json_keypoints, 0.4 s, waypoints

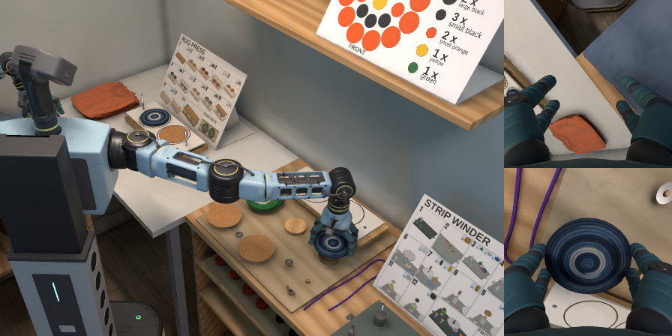R -41 -789 68, 0 0 -100, 35 94 0, 101, tips 19 -58 131, 19 59 132, -19 60 132, -19 -59 132. L 431 165 160, 4 -31 -95, 0 95 -31, 78, tips 19 47 131, 19 -47 131, -19 -47 131, -19 47 131. Base. Camera -1189 -570 1257, 78 1 -63, 2 -100 1
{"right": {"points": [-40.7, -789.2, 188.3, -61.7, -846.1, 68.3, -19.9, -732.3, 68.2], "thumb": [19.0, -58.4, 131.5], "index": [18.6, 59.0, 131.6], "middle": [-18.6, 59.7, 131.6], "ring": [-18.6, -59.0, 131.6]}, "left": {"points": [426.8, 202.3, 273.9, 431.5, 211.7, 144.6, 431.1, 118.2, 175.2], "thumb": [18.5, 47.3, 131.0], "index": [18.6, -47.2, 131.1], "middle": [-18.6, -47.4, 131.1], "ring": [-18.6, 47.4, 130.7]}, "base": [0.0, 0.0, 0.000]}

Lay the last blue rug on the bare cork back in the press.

{"right": {"points": [-31.0, -778.8, 238.3, -48.9, -829.1, 118.3, -13.1, -728.9, 118.2], "thumb": [18.9, -52.0, 133.0], "index": [18.6, 48.8, 133.8], "middle": [-18.6, 49.4, 133.9], "ring": [-18.6, -48.4, 133.8]}, "left": {"points": [427.3, 203.2, 273.6, 432.0, 212.2, 144.4, 431.5, 119.3, 174.9], "thumb": [18.5, 48.3, 131.2], "index": [18.6, -46.4, 131.2], "middle": [-18.6, -46.5, 131.1], "ring": [-18.6, 47.5, 130.6]}, "base": [0.0, -0.1, 0.000]}
